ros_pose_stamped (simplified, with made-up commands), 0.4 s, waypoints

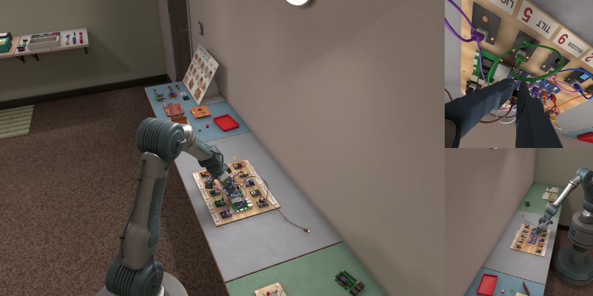R 591 193 65, 40 -3 -92, 18 98 5, 9. Base. Camera -148 -598 1063, 54 61 -58, 73 -68 -3
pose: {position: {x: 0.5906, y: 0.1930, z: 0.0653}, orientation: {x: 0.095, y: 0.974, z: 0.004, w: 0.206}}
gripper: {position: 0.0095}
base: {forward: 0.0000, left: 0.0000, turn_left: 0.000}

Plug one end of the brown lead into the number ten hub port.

pose: {position: {x: 0.5903, y: 0.1930, z: 0.0623}, orientation: {x: 0.095, y: 0.973, z: 0.003, w: 0.208}}
gripper: {position: 0.0069}
base: {forward: -0.0001, left: -0.0002, turn_left: 0.000}
